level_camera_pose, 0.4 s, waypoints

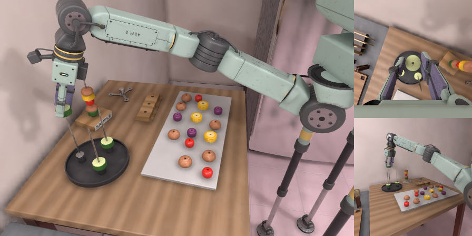R -319 389 554, -36 93 -6, -17 0 99, 38. Base. Camera 613, -1 62 78, 100 2 0
R420597389464593494483500599038 B500500500

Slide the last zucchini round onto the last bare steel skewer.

R420616388463593494483500599037
